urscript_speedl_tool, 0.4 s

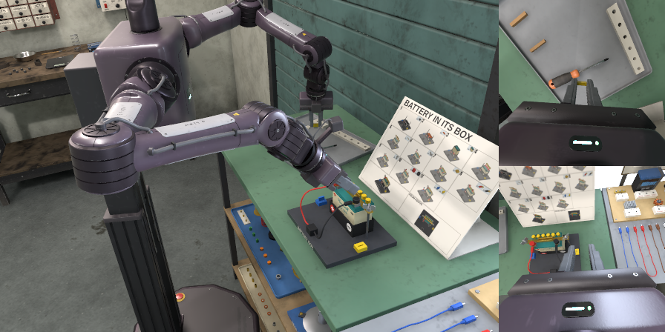R 176 548 780, 67 71 22, 32 0 -95, 26. L 180 680 1360, 2 98 21, 99 1 -11, 18. Base. Camera 814, -4 52 85, 100 8 0

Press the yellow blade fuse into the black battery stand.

speedl(in_tool([-0.001, 0.002, 0.000, 0.00, 0.00, 0.00]), a=5) # right
rq_move(196) # right
speedl(in_tool([-0.216, 0.043, -0.098, 0.17, -0.01, -0.84]), a=5) # left
rq_move(255) # left
set_base([0.000, 0.000, 0.000])
